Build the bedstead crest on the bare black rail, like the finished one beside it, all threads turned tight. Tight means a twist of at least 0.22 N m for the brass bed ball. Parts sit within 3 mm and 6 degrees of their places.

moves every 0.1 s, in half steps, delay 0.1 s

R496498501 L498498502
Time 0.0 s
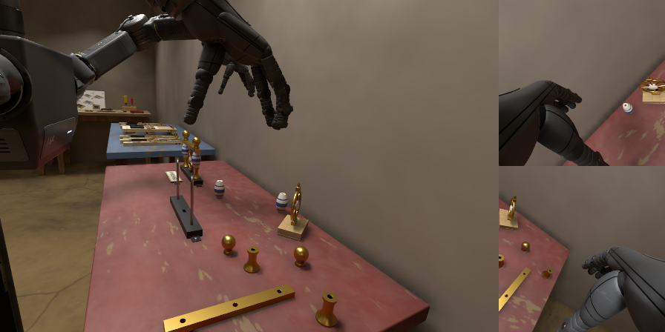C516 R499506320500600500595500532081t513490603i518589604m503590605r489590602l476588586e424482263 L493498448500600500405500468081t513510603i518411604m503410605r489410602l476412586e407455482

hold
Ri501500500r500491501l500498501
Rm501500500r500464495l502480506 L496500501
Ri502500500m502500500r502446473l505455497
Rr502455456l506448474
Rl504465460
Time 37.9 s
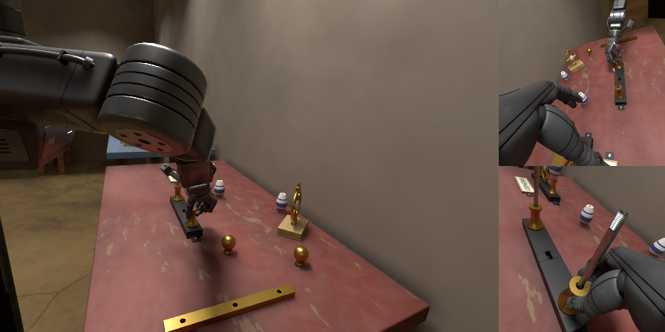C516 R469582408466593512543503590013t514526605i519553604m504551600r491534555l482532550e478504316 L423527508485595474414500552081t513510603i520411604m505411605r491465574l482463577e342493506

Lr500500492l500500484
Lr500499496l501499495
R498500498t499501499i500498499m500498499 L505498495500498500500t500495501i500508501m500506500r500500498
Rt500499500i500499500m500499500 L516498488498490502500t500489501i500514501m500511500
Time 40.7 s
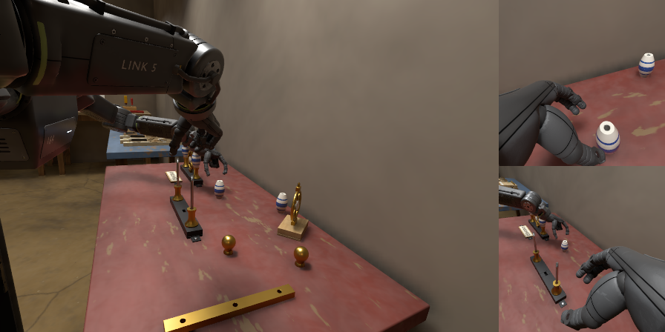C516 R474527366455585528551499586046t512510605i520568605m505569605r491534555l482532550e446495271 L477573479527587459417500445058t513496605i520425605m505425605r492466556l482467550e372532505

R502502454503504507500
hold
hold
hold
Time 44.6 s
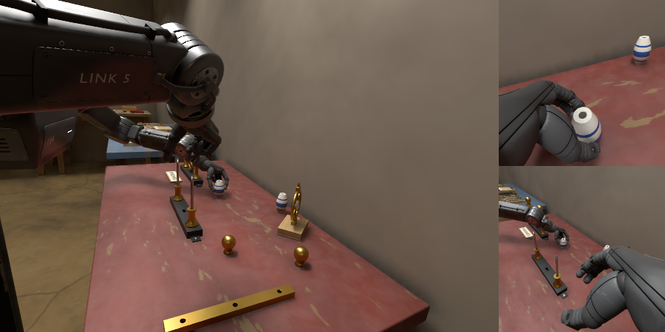C516 R474527359453583530553500585046t512510605i520568605m505569605r491534555l482532550e439499266 L481586473528587459417500444035t511488604i519441605m503441602r492466556l482467550e376541499

Lt503491500i500506499m501505498
Lt504490500m501505498
L498494500t503489499
L498482500e501488508
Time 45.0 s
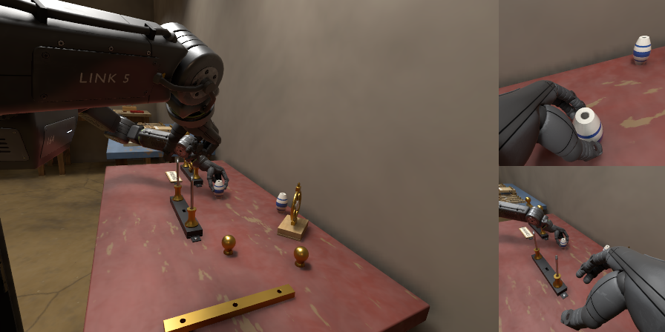C516 R474527359453583530553500585046t512510605i520568605m505569605r491534555l482532550e439499266 L481586473527587459417500444034t514488605i520442605m503442602r492466556l482467550e376541499

L498464502
L498442502
L498436500
L498444500
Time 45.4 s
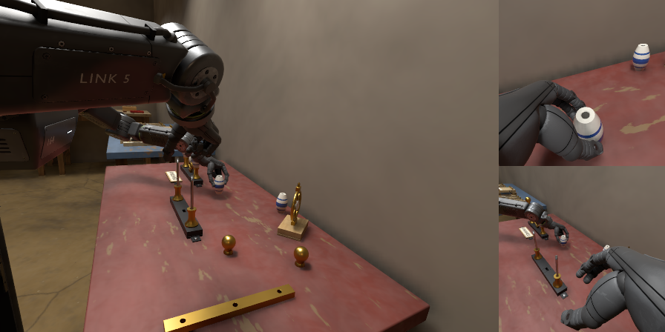C516 R474527359453583530553500585046t512510605i520568605m505569605r491534555l482532550e439499266 L481580473528587459417500444033t514488605i520442605m503442602r492466556l482467550e376539501

L498462500
L498478500
hold
hold
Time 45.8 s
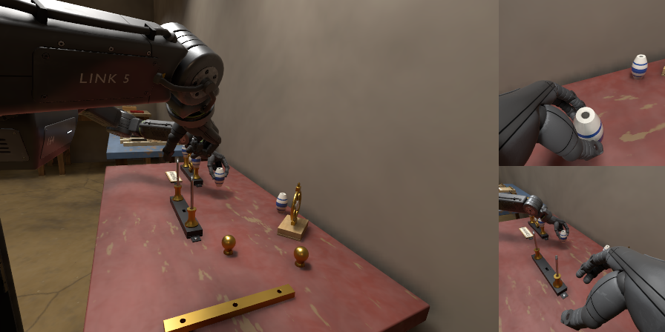C516 R474527359453583530553500585046t512510605i520568605m505569605r491534555l482532550e439499266 L481574473528587459417500444033t514488605i520442605m503442602r492466556l482467550e377536502

hold
L493490495498506498500
L486482489498512498500
L471464481498526500500
L458446473498540500500
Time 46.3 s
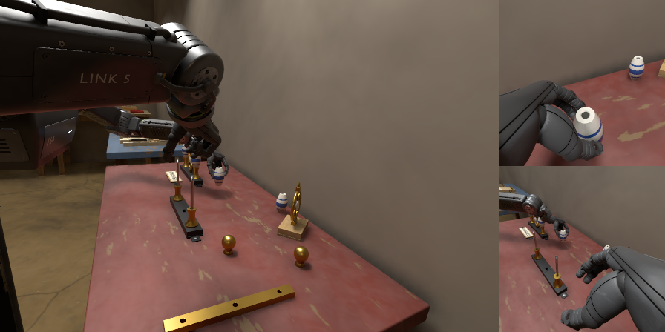C516 R474527359453583530553500585046t512510605i520568605m505569605r491534555l482532550e439499266 L480572473527587458416500446033t514488605i520442605m503442602r492466556l482467550e376535503

L445430465498552500500
L438418459498560500500
L434412457498564502500
L433410454496566501500
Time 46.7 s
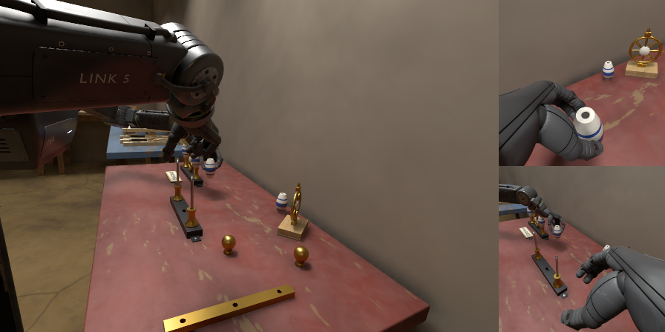C516 R474527359453583530553500585046t512510605i520568605m505569605r491534555l482532550e439499266 L471562467515586452404500471033t514488605i520442605m503442602r492466556l482467550e371526507

L433410452496568501500
L433410450496568501500
L433412450496568501500
L435418453497566504500
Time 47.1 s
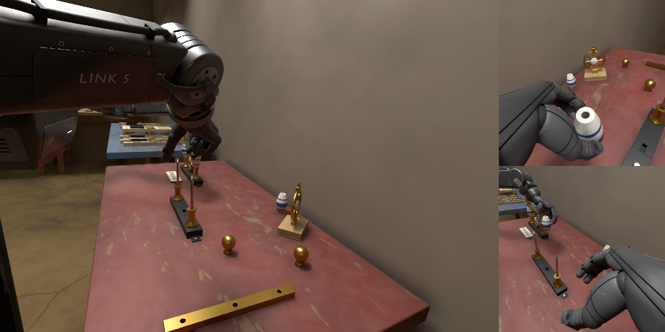C516 R474527359453583530553500585046t512510605i520568605m505569605r491534555l482532550e439499266 L460547459494586449400499509033t514488605i520442605m503442602r492466556l482467550e369519509

L446446461498554502500
L458478471498542502500
L472508483498526502500
L485522491
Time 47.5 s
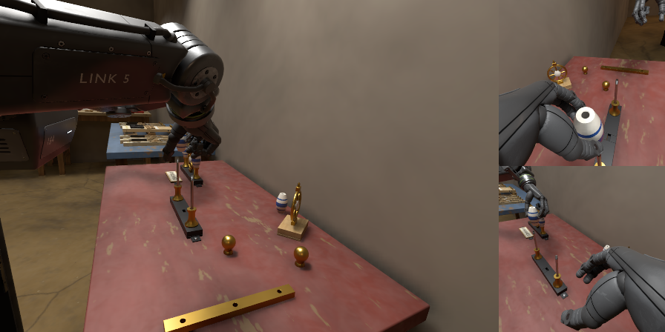C516 R474527359453583530553500585046t512510605i520568605m505569605r491534555l482532550e439499266 L450538452477585453408498540033t514488605i520442605m503442602r492466556l482467550e371518509

L494518497
hold
L498502500
hold
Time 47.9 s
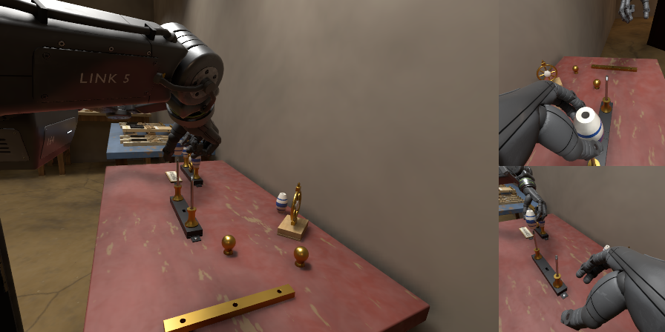C516 R474527359453583530553500585046t512510605i520568605m505569605r491534555l482532550e439499266 L448541451474584453411498545033t514488605i520442605m503442602r492466556l482467550e371519509

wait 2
L498504500
L498510502
L498514502
L498514502
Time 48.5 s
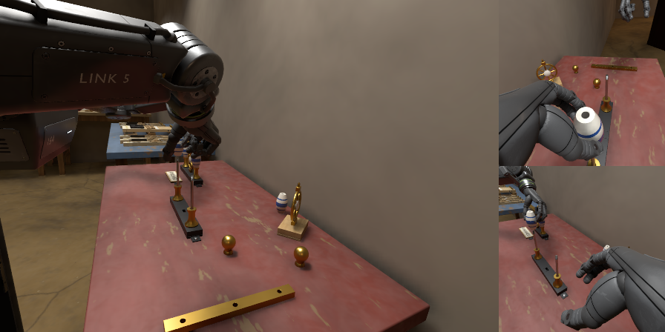C516 R474527359453583530553500585046t512510605i520568605m505569605r491534555l482532550e439499266 L448542451474584453411498545033t514488605i520442605m503442602r492466556l482467550e371520509

L498512500
L498512500
L498510500
L498508500
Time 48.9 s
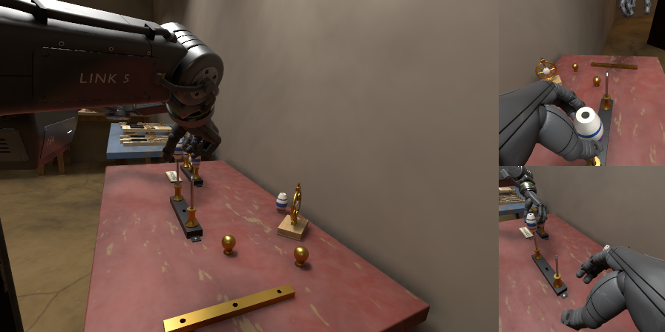C516 R474527359453583530553500585046t512510605i520568605m505569605r491534555l482532550e439499266 L448544452474584453411498545033t514488605i520442605m503442602r492466556l482467550e370520509

hold
hold
hold
L496510499
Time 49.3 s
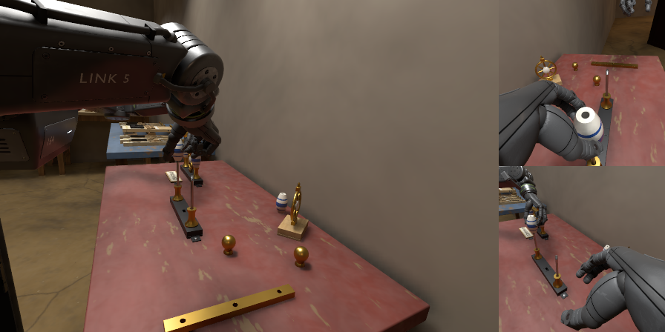C516 R474527359453583530553500585046t512510605i520568605m505569605r491534555l482532550e439499266 L448545452474584453411498545033t514488605i520442605m503442602r492466556l482467550e370521508

L496522497
L496538497502500498500
L498550498
L498568500
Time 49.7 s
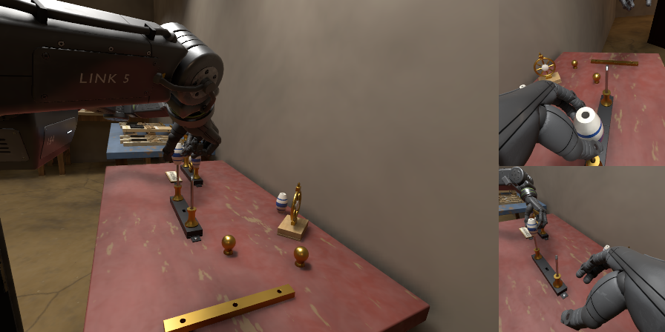C516 R474527359453583530553500585046t512510605i520568605m505569605r491534555l482532550e439499266 L448550451474585454411498545033t514488605i520442605m503442602r492466556l482467550e370521508

L498580500
L498576500e499518494
L498564500
L498548500
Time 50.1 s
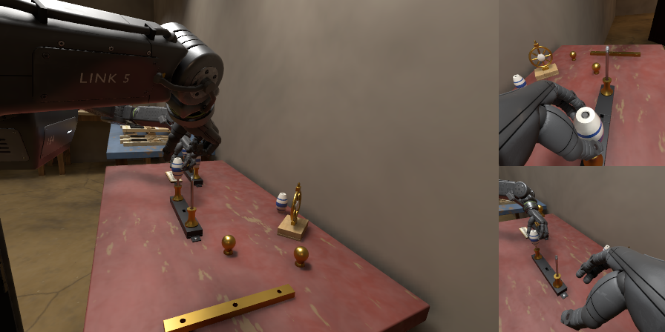C516 R474527359453583530553500585046t512510605i520568605m505569605r491534555l482532550e439499266 L448563451474585454411498545033t514488605i520442605m503442602r492466556l482467550e369525507

L496534499
hold
L498506500
hold
